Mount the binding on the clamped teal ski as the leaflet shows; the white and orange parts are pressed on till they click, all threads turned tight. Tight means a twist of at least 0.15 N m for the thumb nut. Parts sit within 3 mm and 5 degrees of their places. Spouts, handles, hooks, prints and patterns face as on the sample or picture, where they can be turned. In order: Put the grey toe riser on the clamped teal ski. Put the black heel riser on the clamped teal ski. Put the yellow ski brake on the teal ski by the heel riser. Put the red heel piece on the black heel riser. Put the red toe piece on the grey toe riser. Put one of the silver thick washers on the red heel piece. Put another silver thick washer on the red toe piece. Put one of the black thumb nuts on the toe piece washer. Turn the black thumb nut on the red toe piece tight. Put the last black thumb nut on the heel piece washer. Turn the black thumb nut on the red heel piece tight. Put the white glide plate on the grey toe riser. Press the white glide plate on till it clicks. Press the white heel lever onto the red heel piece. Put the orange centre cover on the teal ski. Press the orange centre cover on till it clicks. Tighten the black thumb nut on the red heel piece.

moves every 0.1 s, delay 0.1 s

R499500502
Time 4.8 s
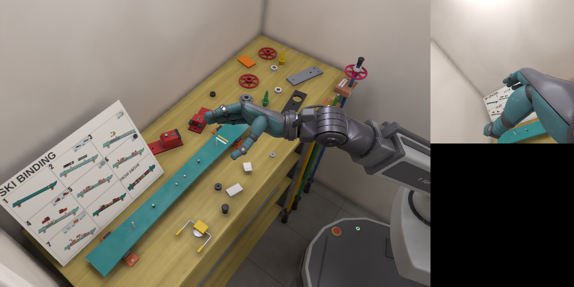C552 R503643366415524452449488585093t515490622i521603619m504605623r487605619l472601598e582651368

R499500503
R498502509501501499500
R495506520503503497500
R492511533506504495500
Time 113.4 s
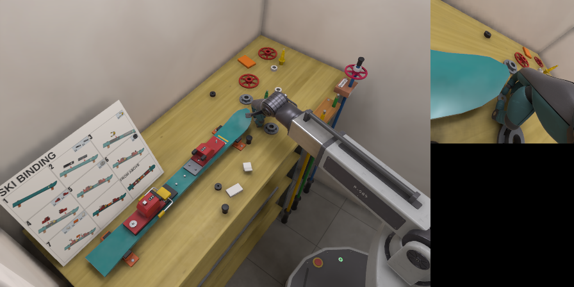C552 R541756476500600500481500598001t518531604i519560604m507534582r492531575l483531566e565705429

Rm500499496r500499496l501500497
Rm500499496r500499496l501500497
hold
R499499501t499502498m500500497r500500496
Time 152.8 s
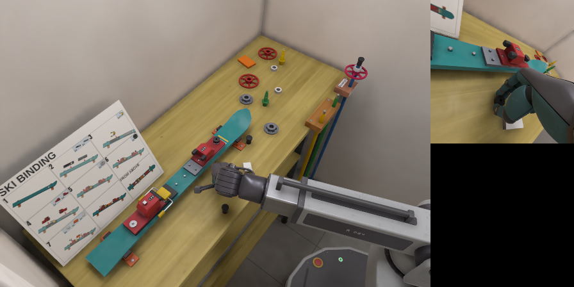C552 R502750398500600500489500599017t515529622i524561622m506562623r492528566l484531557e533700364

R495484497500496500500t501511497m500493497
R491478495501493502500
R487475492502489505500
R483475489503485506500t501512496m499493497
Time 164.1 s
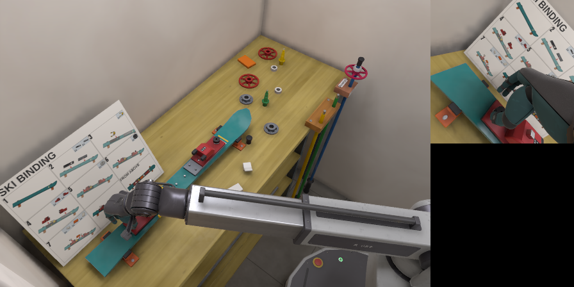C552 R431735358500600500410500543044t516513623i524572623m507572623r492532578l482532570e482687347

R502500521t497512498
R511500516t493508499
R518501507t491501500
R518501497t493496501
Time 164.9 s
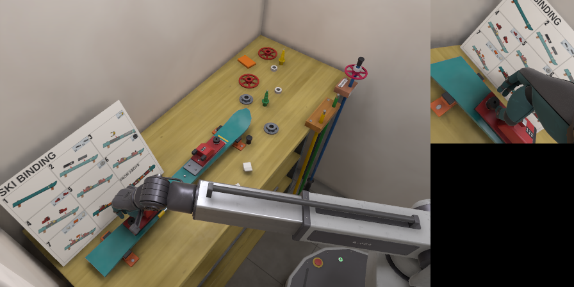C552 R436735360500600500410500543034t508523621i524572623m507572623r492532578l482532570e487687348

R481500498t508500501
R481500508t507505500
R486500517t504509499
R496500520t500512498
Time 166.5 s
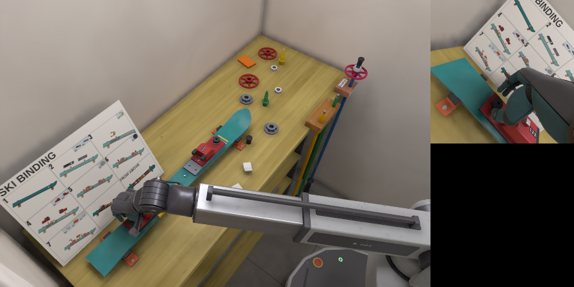C552 R436736360500600500410500543036t515520623i524572623m507572623r492532578l482532570e488688348

R495500499
R494500498t501504499
R494500499t502506499
R493500500t502508499
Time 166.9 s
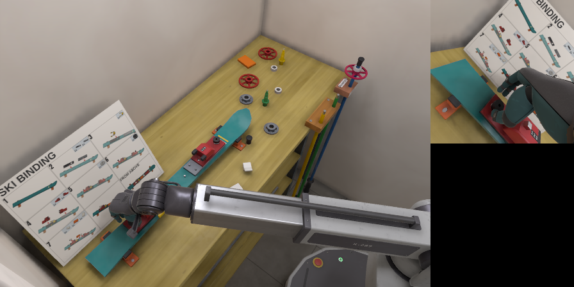C552 R434736359500600500410500543039t514518623i524572623m507572623r492532578l482532570e486688348

R493500501t502509499
R493500502t501511498
R493500504t500513498
R494500505t499513497
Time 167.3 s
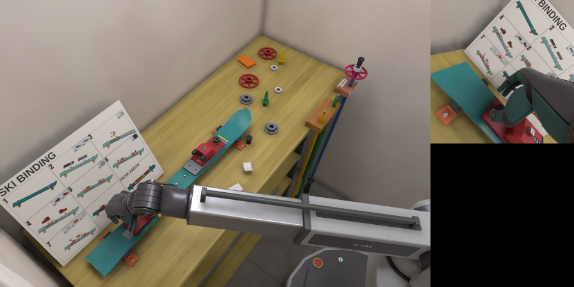C552 R432736358500600500410500543039t518518623i524572623m507572623r492532578l482532570e483688347

R494500506t497512498
R495500507t495508498
R497500507t494504499
R498500507t494500500
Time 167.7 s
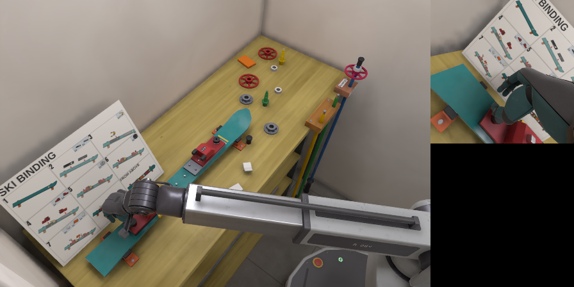C552 R430736360500600500410500543026t518531620i524572623m507572623r492532578l482532570e481687349

R498500507t495497501
R499500507t496495501
R501500506t497493501
R502500506t499493501
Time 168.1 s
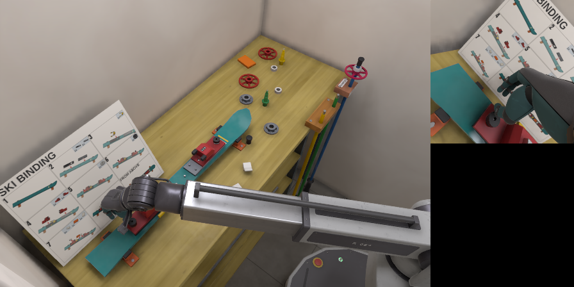C552 R429736363500600500410500543027t513530621i524572623m507572623r492532578l482532570e481687351

R503500505t499493501
R504500505t500492502
R505500504t500491502
R506500503t500491502
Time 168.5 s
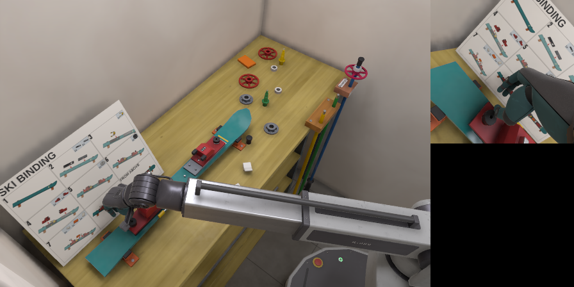C552 R430736364500600500410500543029t513528621i524572623m507572623r492532578l482532570e482687353

R507500502t501490502
R507500501t501490502
R507501499t502489502
R506501497t502489501
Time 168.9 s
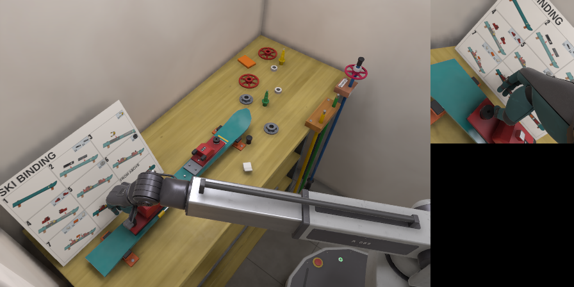C552 R432736365500600500410500543031t513526622i524572623m507572623r492532578l482532570e484687353

R506500496t503489501
R505500496t504490501
R504500495t505492501
R503500495t505498501
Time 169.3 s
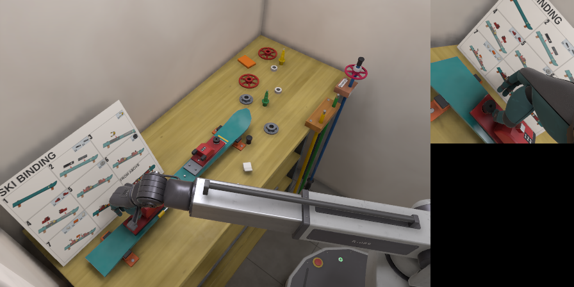C552 R434736364500600500410500543039t513517622i524572623m507572623r492532578l482532570e486688352

R502500495t504501500
R501500495t503504500
R500500495t501505499
R499499496t500506499
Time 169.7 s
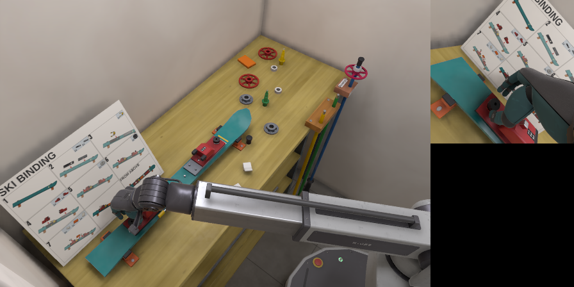C552 R435736361500600500410500543041t517515623i524572623m507572623r492532578l482532570e487688350

R497499496t500507499
R496500496t501507499
R495500497t502508499
R494499499t504510499
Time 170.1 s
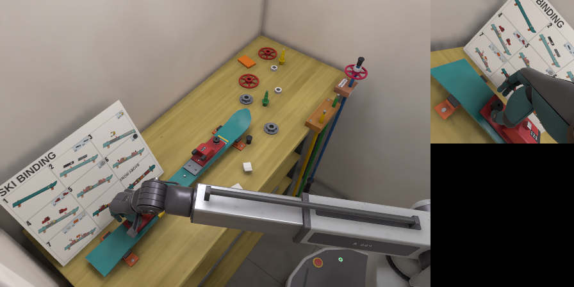C552 R435736359500600500410500543040t513517622i524572623m507572623r492532578l482532570e486688348

R493500500t504511499
R493500501t502512498
Rt501513498
R497500503t501515498
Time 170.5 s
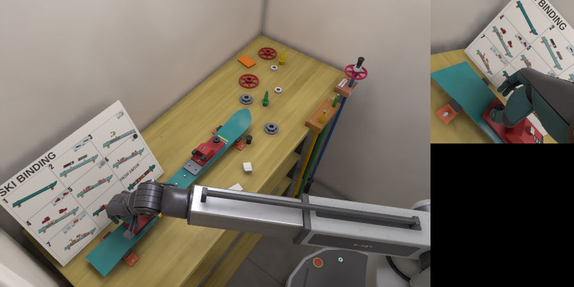C552 R433736358500600500410500543040t516517623i524572623m507572623r492532578l482532570e484688347

Rt501516497
Rt500517497
Rt500518496
R498499503500499500500t500519496
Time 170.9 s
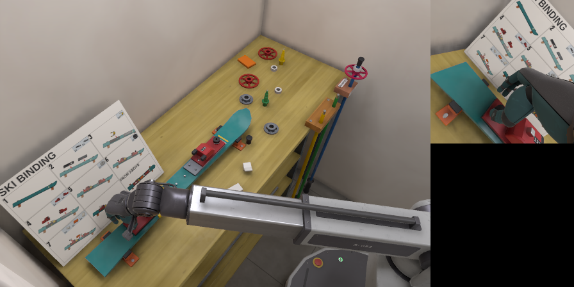C552 R432736358500600500410500543039t517518623i524572623m507572623r492532578l482532570e484688347

R499497503500496500500t499519496
R502494504500492500500t499519495
R505491504500485500500t498519495
R507491505500478500500t496518495
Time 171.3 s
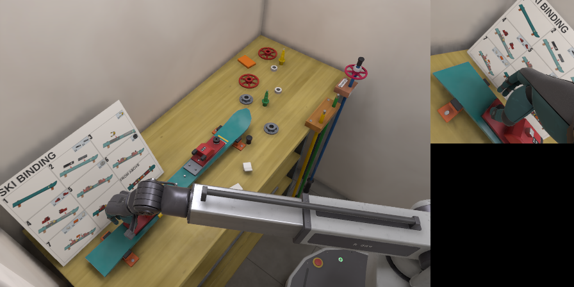C552 R433735358500600500406500535034t519523622i524572623m507572623r492532578l482532570e486686350

R509495505499474500500
R510497505500475500500t492510496
R508499502500480500500t497494502
R505500502499487500500t500487504
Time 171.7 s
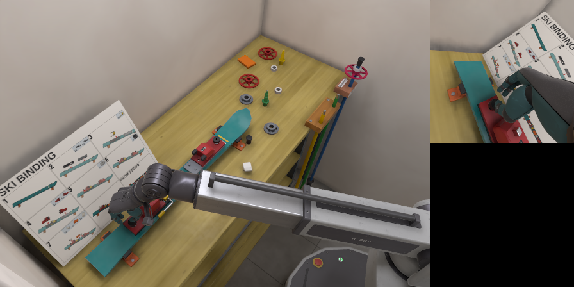C552 R437732359500600501400500500019t514538618i524572623m507572623r492532578l482532570e490685359

Rt501487504
hold
R500500501500500500500
hold
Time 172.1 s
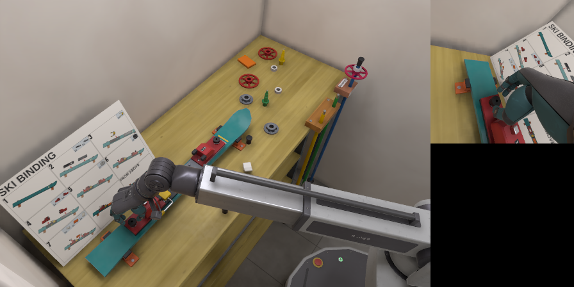C552 R438732359500600500400500492032t515525622i524572623m507572623r492532578l482532570e490685360

R500501500500496500500t500505500i500497500m500496500
R500506500500488500500t500507500i500495500m500494500
R500509500500482500500m500494500
R500508501500483500500t500506500i500495500m500494500
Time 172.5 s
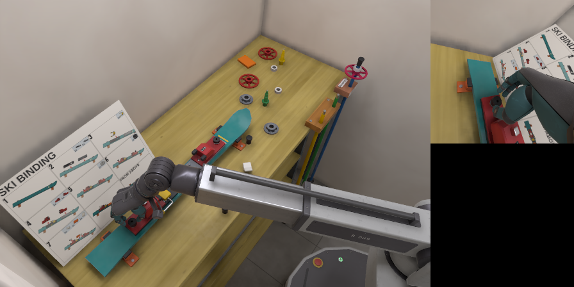C552 R438734359500600500402500480024t515529622i524568623m507567623r492532578l482532570e489687363

R500505501499489500500t500500499i500495500m500494500
R500502501499495500500i500495500m500494500
Ri499495499m500499499
Ri499498500m500500499
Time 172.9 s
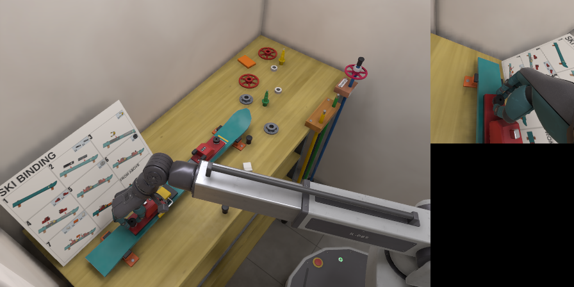C552 R438736359500600500406500467019t515529622i524563623m507562624r492532578l482532570e487688366

Rt501510498i499497500m499494498r500499499l501500500
R500500501t502518494i499492498m499489496r500499496l501499496
Rt502519494i499490498m499488496l502499496
Rr500499496l502499496
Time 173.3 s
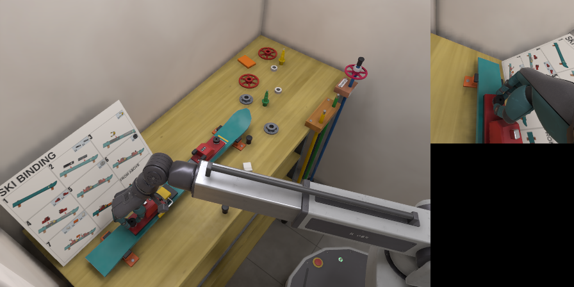C552 R438736359500600500406500467015t515531622i524561623m506561623r492531575l482532567e487688366

R500500501500504500500t502519493i498491498r500499496l502500496
R500500501500515500500r500499496l501499496
R500500501500526500500r500499496l501499496
R500500501500533500500r500499496l500499496
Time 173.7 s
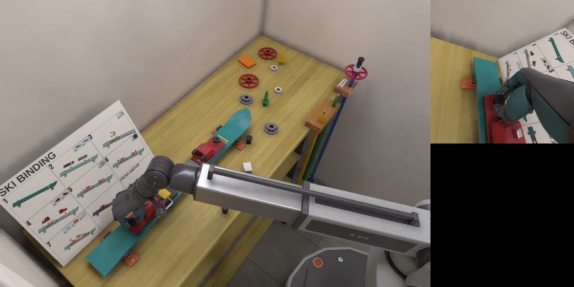C552 R438736358500600500401500487015t512531622i524561622m506561623r492530571l484531562e490688361

R500500502500536500500t505520492m500489495r500499496
R500500502500537500500r500499496l500500498
R500500502500537500500t507520493r500499496l500501498
R500500502501535500500t507519493r500500496
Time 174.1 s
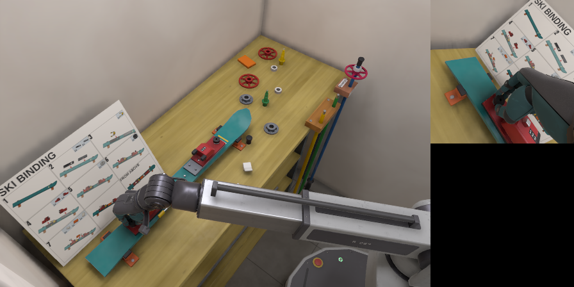C552 R438736358500600499406500534015t511531621i524560622m506561623r492528568l483530559e491688352

R500500502501533500500t508520493m499488495
R501500502500530500500t509523491i498491497m499487494r500500497
R501500501500528500500t510526489i498489497m499485493r500500497
R500500501500526499500t511527489
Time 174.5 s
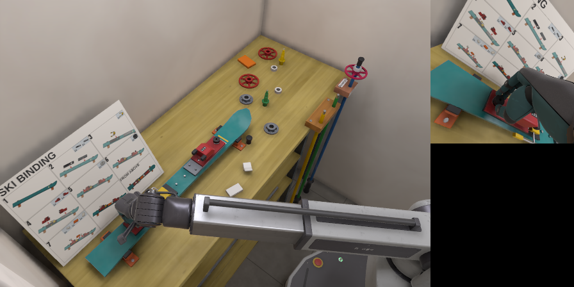C552 R438736359499600500431500573014t510531621i524560622m507561623r492528565l483531557e486688341

R500500501500521499500
R500500501500511500500
hold
Rt514527488m498484492l501500500
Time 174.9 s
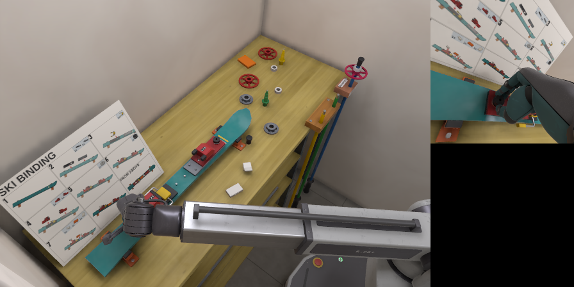C552 R438736359499600500450500587014t509531621i525559622m507561623r492528564l483531557e480688336

hold
Rt509517494i498494498m499490496r500500499
R500499501t501503500i500499500m501499500r499500500l500500501
Rt500499500i500499500m502502500r500500501
Rt500499500i499500500m501501500r500500501
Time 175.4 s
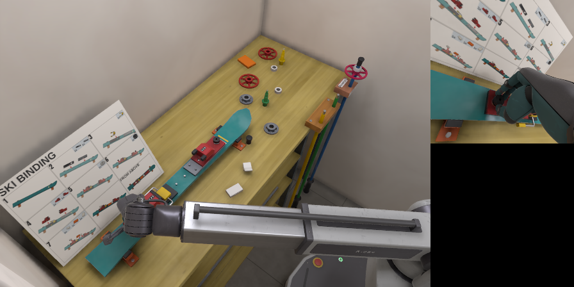C552 R438736359500600500450500587015t509531621i525560622m506561623r492528564l483531556e480688336

Rt500499500i499500500m500501500r500500499
Rt501499500i499501500m500501500r500500499
Rt501496500i500504501m500504500
Rt504493500i500511501m500508499r500501504l500500502
R500499501t505492500i499513500m500509499r499501506l500500509
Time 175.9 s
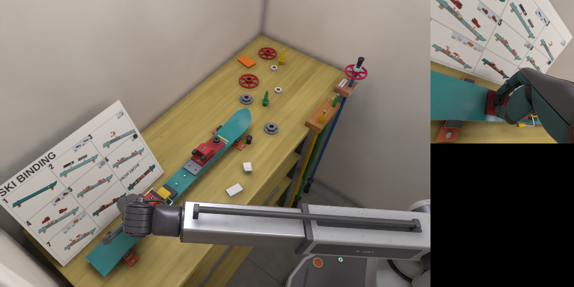C552 R438736359500600500451500587023t509527622i524564623m507565623r492528565l483531557e480688336

Rt504496500i499508499r499500506l500500506
Rt503500500i500502499m499502500r499502508l500501509
Ri500499499r500502506l500501506
R500500501500496500500i500499500l500501506
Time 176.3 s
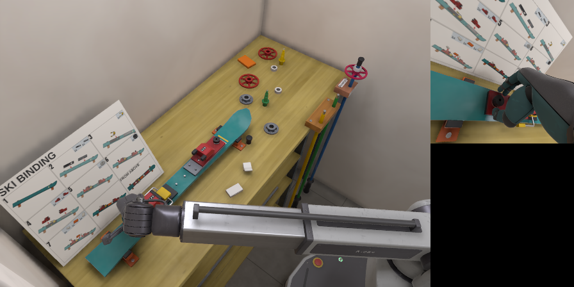C552 R438736359500600500451500587036t514522622i524573623m507573623r492530574l482531566e480687336

R500500501500491500500r500501502l500501502
R500500501500483500500l500501502
R500500501500475500500l500501502
R501500502500471500500
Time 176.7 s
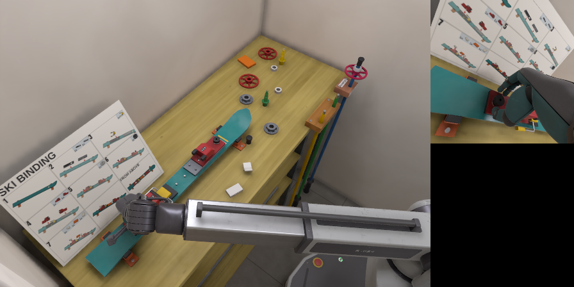C552 R438736359500600500439500579035t515523622i524572623m506572623r492531578l482532569e483688338

R500500501499470500500
R500500501499470500500
R500500501500470500500
R500500501500475501500
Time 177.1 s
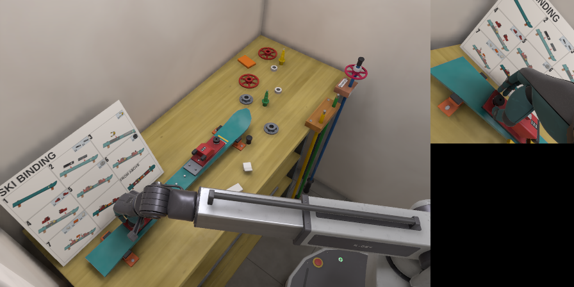C552 R438736359501600500408500540034t515523622i524572623m506572623r492532578l482532570e490688349

R500500501499482501500
R500500501499490500500
hold
hold
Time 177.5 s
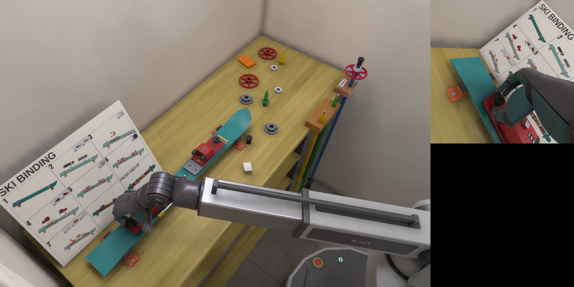C552 R438736359500600501402500518034t515523622i524572623m506572623r492532578l482532570e491688353

R500500501499484500500i500499500
R500500501499468500500t500504500i500495500m500496500
R500499502500465500500i500494500m500495500
R500499501500469500500t500504500i500494500m500495500
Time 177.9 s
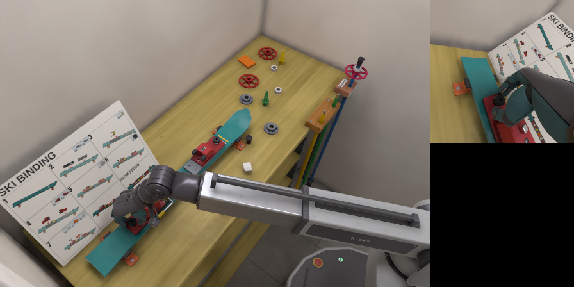C552 R438736359500600500400500495033t515524622i524571623m506571623r492532578l482532570e490688359

R500499501499481500500t500504500i500494500m500495500
Ri500494499m500495500
R500500501t500504500i500494499m500495500
Rt500504500i500501500m500495500
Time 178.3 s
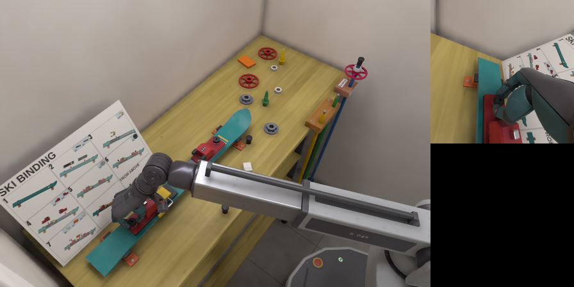C552 R438736358500600500406500466020t515528622i524563623m506564623r492532578l482532570e487688366

Rt500499500m500495500
Rt501507498i499498499m500497498
Rt502519493i498490498m500491496r500499496l501499497
R500500501500502500500t502521492m500491495
